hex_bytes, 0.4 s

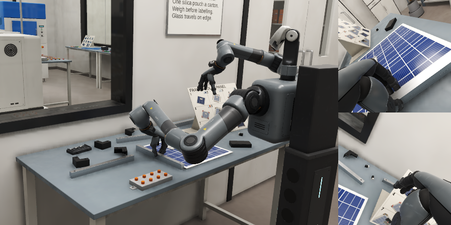R 213 332 1838, 0 100 0, -54 0 84, 96, tips 17 -13 122, 29 106 124, 6 107 125, -18 107 121. L -26 589 1571, 2 100 1, -73 2 -69, 14, tips 16 -32 123, 25 -62 125, 6 -62 124, -13 -42 56. Base. Camera 620, 1 24 97, 100 -4 0

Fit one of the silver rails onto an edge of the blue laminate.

8008008008008008000008008008008008008008008008008008008008027B2817800800800FEA800800800800800800800800800800800800800800800
